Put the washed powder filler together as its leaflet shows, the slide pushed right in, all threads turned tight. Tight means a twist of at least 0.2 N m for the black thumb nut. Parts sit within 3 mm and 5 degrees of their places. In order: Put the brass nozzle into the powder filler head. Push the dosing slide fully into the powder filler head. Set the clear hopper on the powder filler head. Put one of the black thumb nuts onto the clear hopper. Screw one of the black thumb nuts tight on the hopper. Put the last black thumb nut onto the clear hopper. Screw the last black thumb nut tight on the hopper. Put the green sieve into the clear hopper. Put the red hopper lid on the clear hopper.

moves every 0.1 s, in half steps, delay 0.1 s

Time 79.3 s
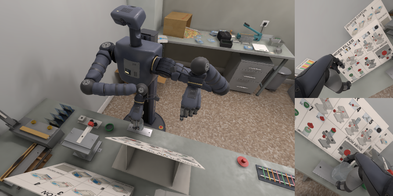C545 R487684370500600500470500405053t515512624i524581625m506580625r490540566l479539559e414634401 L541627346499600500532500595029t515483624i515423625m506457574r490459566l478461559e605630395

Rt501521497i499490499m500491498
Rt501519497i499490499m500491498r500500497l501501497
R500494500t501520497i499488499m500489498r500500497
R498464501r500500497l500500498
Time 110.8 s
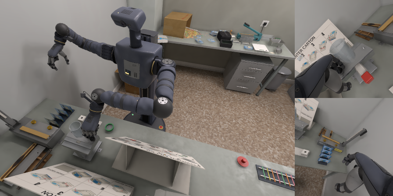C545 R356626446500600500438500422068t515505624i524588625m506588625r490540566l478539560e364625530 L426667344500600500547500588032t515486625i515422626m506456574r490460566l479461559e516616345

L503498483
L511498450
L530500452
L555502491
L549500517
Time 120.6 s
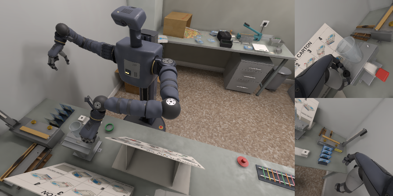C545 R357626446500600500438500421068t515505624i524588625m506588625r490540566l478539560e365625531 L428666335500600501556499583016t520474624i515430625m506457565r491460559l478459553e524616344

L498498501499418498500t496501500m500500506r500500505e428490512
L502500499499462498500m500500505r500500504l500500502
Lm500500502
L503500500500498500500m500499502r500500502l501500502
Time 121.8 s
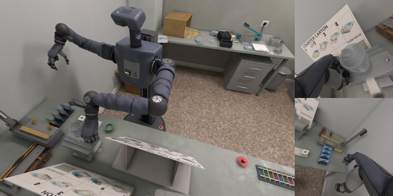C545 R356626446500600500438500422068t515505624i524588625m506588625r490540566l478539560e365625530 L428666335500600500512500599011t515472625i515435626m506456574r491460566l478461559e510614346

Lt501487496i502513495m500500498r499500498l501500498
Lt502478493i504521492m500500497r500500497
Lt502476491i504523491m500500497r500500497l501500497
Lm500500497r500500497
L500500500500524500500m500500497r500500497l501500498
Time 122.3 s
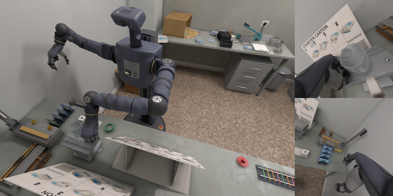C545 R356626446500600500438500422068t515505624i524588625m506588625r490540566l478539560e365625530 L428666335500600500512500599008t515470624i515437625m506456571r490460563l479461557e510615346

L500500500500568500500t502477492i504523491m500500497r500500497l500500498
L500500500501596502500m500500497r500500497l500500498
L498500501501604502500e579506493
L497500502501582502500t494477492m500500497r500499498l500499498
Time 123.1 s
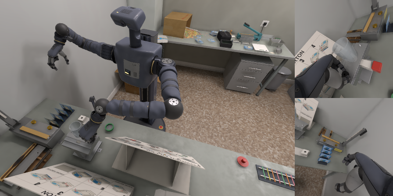C545 R356626446500600499438500422068t515505624i524588625m506588625r490540566l478539560e365625530 L427666336500600501580499560007t521469624i515437625m507456564r490459557l479460552e528617344

Lm500499499r500498499l500499499
hold
L505498497t495489497i502512496r500499500
L505496497t501500500i500501500m500501501r500501500l500501501
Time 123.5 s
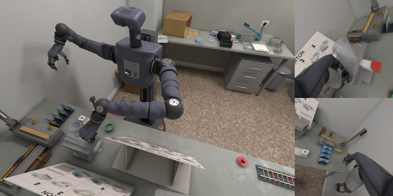C545 R356626446500600500438500422068t515505624i524588625m506588625r490540566l478539560e365625530 L427666336500600500580500560007t520469624i515437625m507455563r490458556l478459551e528617344

Lt500502500i500499500
L502496496t499503500i500498500r500501500
L502496499500478497500t498503500i500497500
L500498500500438497500t497504500i500496500m500500502r500501502l501500502
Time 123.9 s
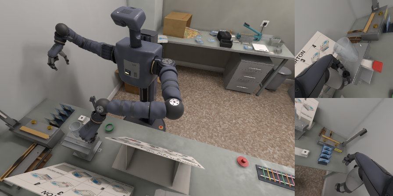C545 R356626446500600500438500422068t515505624i524588625m506588625r490540566l478539560e365625530 L428666335500600500578500562012t521472624i515434625m507456564r490459557l478460552e528616344

L498502501500408500500t496504500m500500506r500499504l501500503
L498500501500398500500t496503500i500498500m500500506r500501505l500501503e417486510
L498500501499416498500t497502500m500500506l500501505
L500498500497456500500t498501500m500500502r500500502
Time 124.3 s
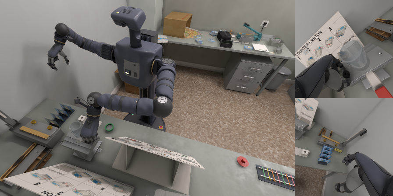C545 R356626446500600500438500422068t515505624i524588625m506588625r490540566l478539560e365625530 L427665335500600501524499597018t517476624i515430625m507456569r490460561l478460555e516615345

Lm500500502r500500502l501500504
Lm499500502r500500502l501500502
Lr500500502
L500502500t499496500i500505500m500500502r500500502
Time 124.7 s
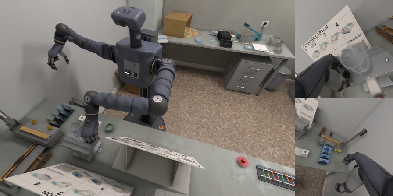C545 R357626446500600500438500422068t515505624i524588625m506588625r490540566l478539560e365625530 L428665335500600500512500599018t516477624i515430625m506457572r490460564l479461559e511614346

L498504501r500500502
L500504500t500496500i500505500
Lt500496500i500505500
Li500506500
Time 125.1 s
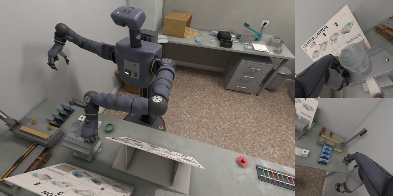C545 R356626446500600500438500422068t515505624i524588625m506588625r490540566l478539560e365625530 L427666335500600500513500599011t515472624i515435626m507457574r490460566l479461559e511614346

Li500504499
Lt501489497i502513496m500500498r500500498l500500498
Lt502480493i504521492m500500497r500500497
Lt502476491i504524490m500500497r500500497l501500497
Lt502476491i504525490m500500497r500500497
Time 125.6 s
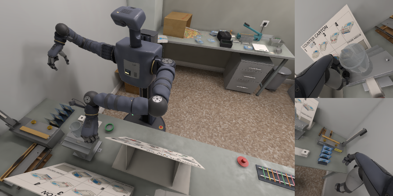C545 R356626446500600500438500422068t515505624i524588625m506588625r490540566l478539560e365625530 L427666335500600500513500599009t515471624i516437625m507456572r490460564l479461558e511614346

L501500502500520500500t502476492m500500497r500500497l501499498
L501500502502562499500m500500497r500500497l500500498
L501500502502592499500m500500497r500500497l500500498e573504489
L501500502501604502500
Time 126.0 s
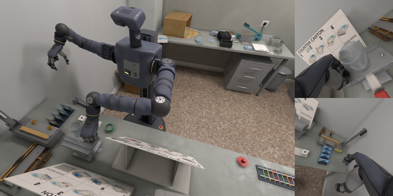C545 R356626446500600500438500421068t515505624i524588625m506588625r490540566l478539560e365625530 L428666335501600501542499591008t519470624i515437625m507456568r490460560l479460555e520615344

L497500502500586503500t494478492m500500497r500499498l500499498
L495500503500544503500
Lt487479492m500500497r499499498l500499498
hold
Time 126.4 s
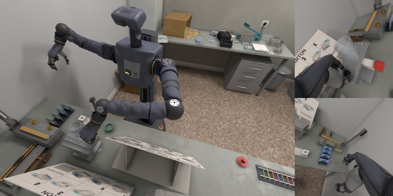C545 R357626446500600500438500421068t515505624i524588625m506588625r490540566l478539560e365625531 L428666334500600500579500561007t526468624i515437626m507456565r491460558l479460553e528617344

Lt486479491i505526489m500499498r500499499l500499499
L502498499t495488496i503515495m500499500
Lt505499500i500501500m500500501r500500501l500500501
L507496495t507501500i500498500
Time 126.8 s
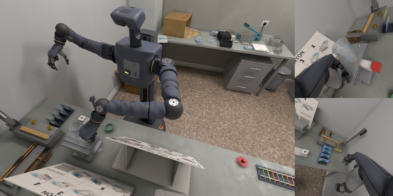C545 R356626446500600500438500422068t515505624i524588625m506588625r490540566l478539560e365625531 L427666336500600500580500560007t520469624i515437625m507455563r490459557l478459551e528617344

L505496497t504502500i499497500
R500500500 L502498499500480497500t502504500i500496500
L500498500500440497500t498506500i500494500m500500502r500501502l500501501e460484502
L498500501500412500500t494505500m500501506r500502503l501501503
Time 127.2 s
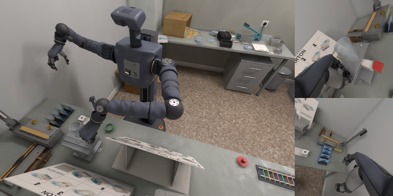C545 R356626446500600500438500422068t515505624i524588625m506588625r490540566l478539560e365625531 L428666335501600500576499565012t525471624i515433626m507456564r490459558l478459553e527617344

R500500503 L498500501498400501500t493503500i500498499m500501507r500500506l500500503
L498500501497412500500t494502501m499500506r500499504l500500503e425494512
L500498500499452498500t496501500i500501500m499500504r500499503l500500503
L500498500499484498500t497500500r500500502l500500502
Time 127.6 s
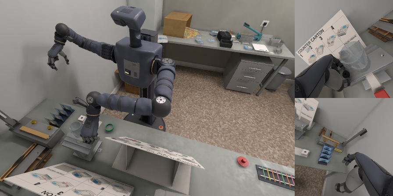C545 R356626446500600500438500422068t515505624i524588625m506588625r490540566l478539560e365625531 L428666335500600500519500598018t518476624i515429625m507457571r490460563l478460556e513615346

Lm500500502r500500502
Ll500500501
Lm500499501r500500501l501501502
Rt500497500i498504500m499491498
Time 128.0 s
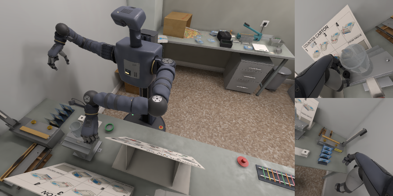C545 R357626446500600500438500422068t515505624i524588625m506588625r490540566l478539560e365625531 L428665335500600500512500599018t516476624i515429625m506457574r490460565l478460558e510614346

Rt500491500i495510500m498473486
Rt500486500i493514499m499459463
Rt501487499i494512498m501469457
Rm501486471
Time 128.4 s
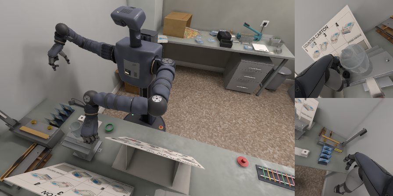C545 R356626446500600500438500422068t515496624i519600625m505557608r490540566l478539560e365625531 L427665335501600500512500599019t516476624i515429625m506456574r490460566l479461560e510614346

Rt500497499
Rm500499494
hold
hold
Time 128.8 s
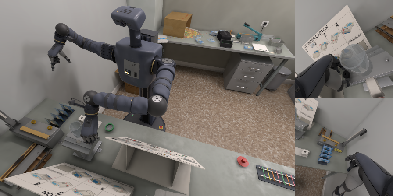C545 R356626446500600500438500422071t515488623i516605624m506543576r490540566l478539560e365625531 L427665335501600500512500599019t516476624i515429625m506456574r490460566l479461560e510614346

hold
hold
R510516469t500512502i499489502 L507466503
R519532437t500517502i499484502 L517432510500502500500
R522540421t500515501i500485501 L542430524501504502500e538458498
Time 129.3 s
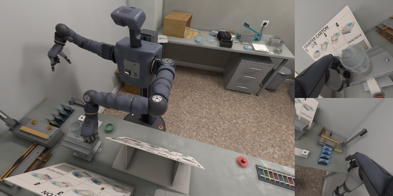C545 R358629441500600500438500422061t515495624i515598625m506543575r490540566l478539560e362622527 L428660336500600500512500599019t516476624i515429625m506456574r490460566l479461560e512611346

R526542415t500510500i500490500 L567442538502508499500
R529544413t500510500i500490500 L581454545502512499500
R532544414t500512500i500490500 L586462549500514500500
R536544416t500510500i500490500 L589468549500514500500
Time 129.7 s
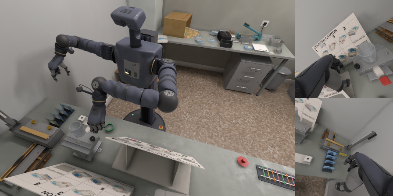C545 R363638423500600500438500422037t515511625i515582626m506543575r490540566l478539560e354616513 L443648345500600500519500598018t516476624i515429625m506456574r490460566l479461560e528605345

R541546419t500501499i500498499 L590470547502514499500
R550546425t501508499i501491499m501500498r500500499l501501498 L594470539502514499500e594486514
R557544432t500502500i500497500m500501500r500500501l501500500e483482407 L597468529502514499500
R565542436t500501500r500500501 L599468518502514499500
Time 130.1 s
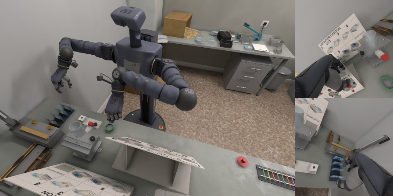C545 R371647407500600500438500422027t515517624i515575625m506543574r490540565l479539559e349613497 L461642353500600499528501596018t516476624i515430625m506456574r490460566l479461560e543603347

R570540440t500508499i500492499m500500499r500500499l500500499 L600466505502514499500
R575542447t499500500i500501500m500500501r500501500l500500501 L600464488502512499500
R577542450t500499500m500500501l500500501 L596464476502512499500
R577544453m500500501r500500501l500500501 L591466469502512499500
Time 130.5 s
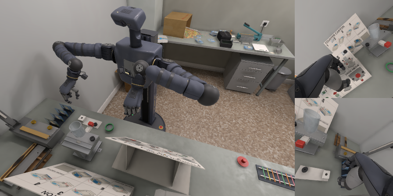C545 R387657393500600500438500422018t515524624i516569625m506543573r490540565l479539559e348612474 L483634354500600500538500593018t516476624i515430625m506456574r490460566l479461560e568605355

R576548455e525508394 L584468467500512500500
R570554460t500499500 L574472469500510500500
R562556463 L561478476500508500500
R546560475 L534488486
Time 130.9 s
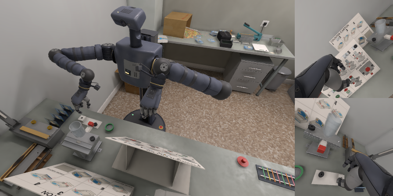C545 R403668383500600500438500422024t515520624i515574625m506544574r490540566l479539560e353614450 L502627347500600500546500589018t516476624i515430625m506456574r490460566l479461560e588610369

R528560485
R511552492
R503540498e506514491
R501520502e502506499
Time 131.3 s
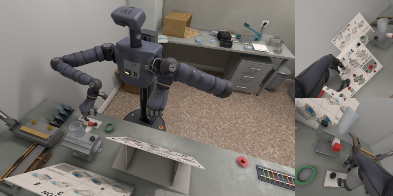C545 R411681379500600500438500422024t515520624i515574625m506544574r490540566l479539560e357622440 L506626345500600500547500588018t516476624i515430625m506456574r490460566l479461560e591612372

R500504500e500500500
Re498500501 Le500502500
R500500500
hold
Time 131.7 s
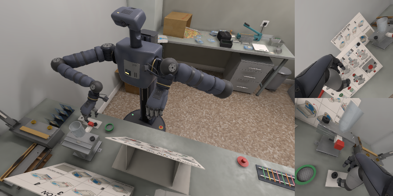C545 R411683379500600500438500422024t515520624i515574625m506544574r490540566l479539560e358623440 L506626345500600500547500588018t516476624i515430625m506456574r490460566l479461560e591612372

hold
hold
R501522502500498500500
R500544503
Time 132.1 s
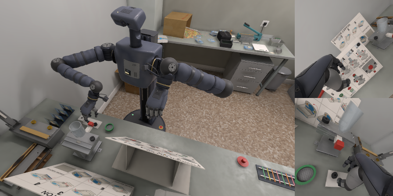C545 R411683379500600500438500422024t515520624i515574625m506544574r490540566l479539560e358623440 L506626345500600500547500588018t516476624i515430625m506456574r490460566l479461560e591611372

R500552503
R500548503500500500500
R501540502
R500528500e503510498
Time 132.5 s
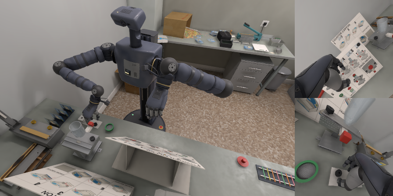C545 R411694379500600500439500421024t515520624i515574625m506544574r490540566l479539560e358629440 L506626345500600500547500588018t516476624i515430625m506456574r490460566l479461560e591611372

R500516500
hold
hold
hold
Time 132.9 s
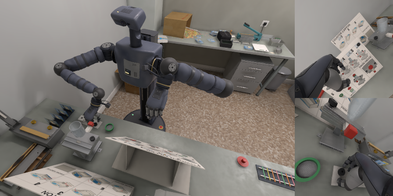C545 R411698379500600500439500421024t515520624i515574625m506544574r490540566l479539560e359630440 L506626345500600500547500588018t516476624i515430625m506456574r490460566l479461560e591611373

R500500500t500505500i500495500
R500502500
Ri500495500
Rt500503500i500495500
Rt500503500i500495500
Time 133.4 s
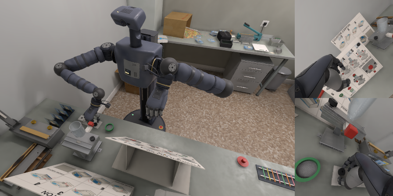C545 R411698379500600500439500421017t515524624i516569626m506543574r490540566l479539560e359631440 L506626345500600500547500588018t516476624i515430625m506456574r490460566l479461560e591611373

Rt500503500i500495500
Rt500504500i500495500
Rt500504500i500494500
Rt500502500i500497499
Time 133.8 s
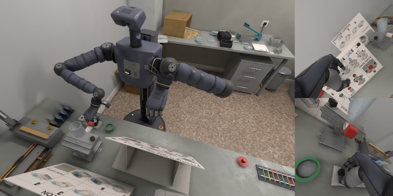C545 R411698379500600500439500421011t515527624i516564626m506543574r490540566l479539560e359631440 L506626345500600500547500588018t516476624i515430625m506456574r490460566l479461560e591611373

Rt500506498i500493497m500500498r500500498l500500498
Rt501511497i502490496m500500497r500500497l501500497
Rt501512497i502490497m500500497r500500497
Ri502490497m500500497r500500497l501501497
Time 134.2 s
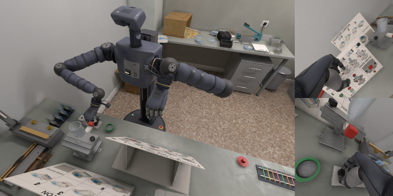C545 R411698379500600500439500421010t515528624i516562625m506544572r490540564l479539558e359631440 L506626345500600500547500588018t516476624i515430625m506456574r490460566l479461560e591611373

Ri501490497m500500497r500500497
R500494500m500500497r500500497l500500498
R500464500m500500497r500500497l500500498
R499428498
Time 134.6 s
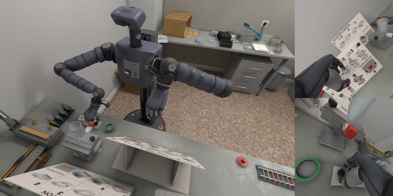C545 R411697379500600500439500421010t515528624i516562625m506544569r490540560l479540555e359630440 L506626345500600500547500588018t516476624i515430625m506456574r490460566l479461560e591611373

R496406491m500500497r500501497l500501498e492446503
R493400483e496438501 Le501498502
R487410472501494502500m500500497l500501498e496446505 Le501498502
R484426467502486499500r499501499e497460510
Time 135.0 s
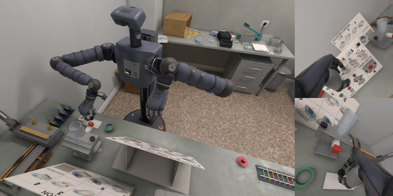C545 R410676377500600500439500421010t515528624i516562625m506544565r490541557l479541552e357620440 L506626345500600500547500588018t516476624i515430625m506456574r490460566l479461560e591611373

R483444466502476499500e491470519 Le498506497
R484460467500466500500m500501499r500501499l500501499
R484468464500464500500
R483470458497464500500
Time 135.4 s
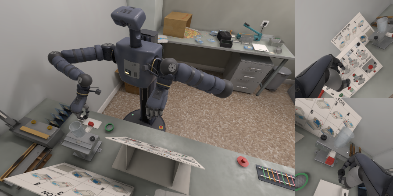C545 R406664368500600501460501408011t515528624i516562625m506545563r490542556l478542551e355612445 L506626345500600500547500588018t516476624i515430625m506456574r490460566l479461560e591612372

R480476455497464500500
R478478452500464500500
R477482455500464500500
R481486460500462500500
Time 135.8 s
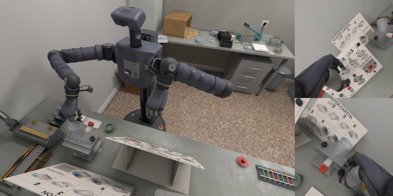C545 R401659357500600501487501401011t515528624i516562625m506545563r490542556l478542551e355612446 L506626345500600500547500588018t516476624i515430625m506456574r490460566l479461560e591612372

R484488464500462500500e502498496
R486492466497466500500e504498492
R483500463497476500500
R481510460500486500500
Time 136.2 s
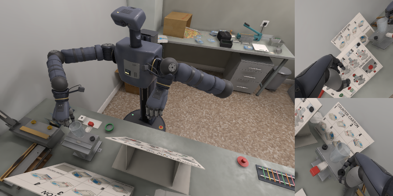C545 R398657350500600500510500400011t515528624i516562625m506545563r490542556l478542551e355612445 L506626345500600500547500588018t516476624i515430625m506456574r490460566l479461560e591612372

R487520472
R495528489498498501500
R499518498
hold
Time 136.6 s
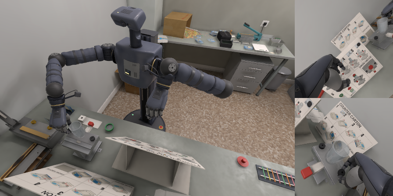C545 R396662345500600500515500401011t515528624i516562625m506545563r490542556l478542551e357615442 L506626345500600500547500588018t516476624i515430625m506456574r490460566l479461560e591612372

hold
hold
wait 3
R498502501
R497506502
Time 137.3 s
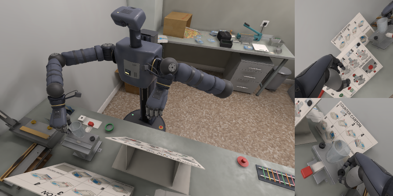C545 R396662345500600500514500401011t515528624i516562625m506545563r490542556l478542551e357615442 L506626345500600500547500588018t516476624i515430625m506456574r490460566l479461560e591612372

R497510502
R498510501
R500510500
R500510500
